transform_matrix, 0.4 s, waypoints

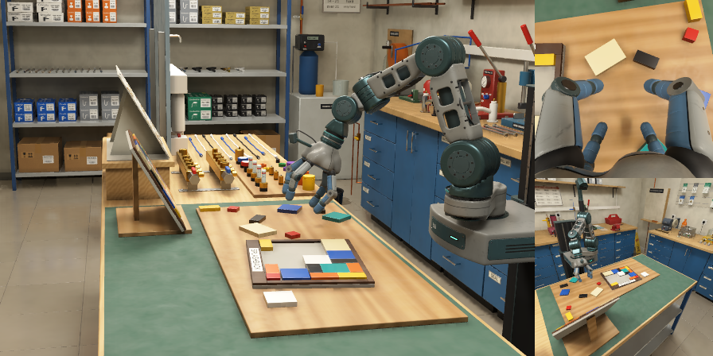R 508 -127 90, 43 -3 -90, -74 -59 -33, 95, tips 0 -57 157, 57 0 158, 0 57 158, -56 0 157. Base. Camera 1061 1698 563, -24 -95 -22, -97 24 1
matrix: 0.519 -0.736 0.434 0.508 -0.808 -0.589 -0.032 -0.127 0.279 -0.334 -0.900 0.090; gripper: 0.095; thumb: 0.000 -0.057 0.157; index: 0.057 0.000 0.158; middle: 0.000 0.057 0.158; ring: -0.056 0.000 0.157
base: 0.000 0.000 0.000

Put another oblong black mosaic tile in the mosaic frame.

matrix: 0.523 -0.737 0.428 0.449 -0.796 -0.602 -0.061 -0.266 0.303 -0.309 -0.901 0.077; gripper: 0.096; ring: -0.057 0.000 0.157
